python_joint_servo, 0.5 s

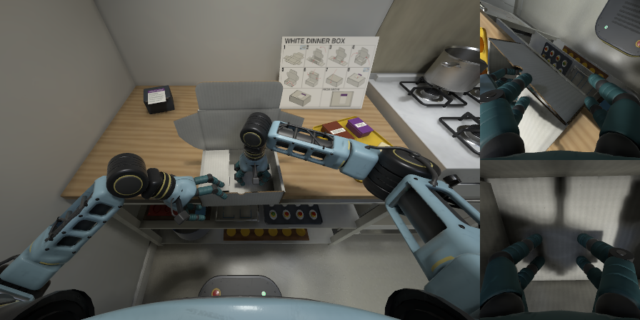R joints 68 23 -81 94 70 -92 -22, 447 -40 857, 0 0 -100, -2 100 0, 46, tips 19 -31 131, 19 31 131, -19 32 131, -19 -31 131. L joints 7 45 -22 140 68 -82 -7, 335 85 913, 11 -60 -79, -43 69 -58, 75, tips 19 46 131, 19 -45 131, -19 -53 130, -19 46 131. Torso joints 679. Base. Head 0 52. Camera 124 1 1373, 62 0 -79, 0 -100 0
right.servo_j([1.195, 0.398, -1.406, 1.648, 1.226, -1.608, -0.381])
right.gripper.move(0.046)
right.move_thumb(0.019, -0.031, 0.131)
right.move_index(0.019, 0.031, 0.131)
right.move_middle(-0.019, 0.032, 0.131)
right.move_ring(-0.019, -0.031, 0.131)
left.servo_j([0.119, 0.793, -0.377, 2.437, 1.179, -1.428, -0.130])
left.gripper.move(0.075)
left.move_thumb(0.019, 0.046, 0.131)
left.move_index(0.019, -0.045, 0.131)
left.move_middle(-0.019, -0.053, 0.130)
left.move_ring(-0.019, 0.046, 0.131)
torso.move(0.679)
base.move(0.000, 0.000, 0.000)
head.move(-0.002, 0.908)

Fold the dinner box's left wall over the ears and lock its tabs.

right.servo_j([1.181, 0.400, -1.416, 1.640, 1.213, -1.588, -0.387])
right.gripper.move(0.042)
right.move_thumb(0.019, -0.028, 0.131)
right.move_index(0.019, 0.030, 0.131)
right.move_middle(-0.019, 0.031, 0.131)
right.move_ring(-0.019, -0.033, 0.131)
left.servo_j([0.948, 0.585, -1.019, 2.181, 1.224, -1.979, -0.155])
left.gripper.move(0.042)
left.move_thumb(0.019, 0.031, 0.130)
left.move_index(0.019, -0.025, 0.130)
left.move_middle(-0.019, -0.028, 0.131)
left.move_ring(-0.019, 0.025, 0.130)
